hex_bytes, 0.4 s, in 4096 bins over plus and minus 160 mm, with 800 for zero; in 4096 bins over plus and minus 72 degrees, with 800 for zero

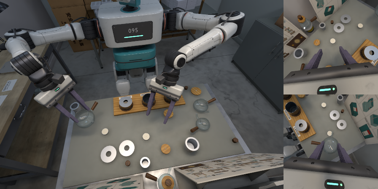R -287 490 280, 30 94 -16, -47 0 -88, 56. L 45 531 281, -25 87 -43, -87 0 49, 75. Base. Camera 648, -4 79 61, 100 4 0

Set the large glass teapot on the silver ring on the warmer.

8D966881E89E80063F9A587445383E8787EB7446AC800800800
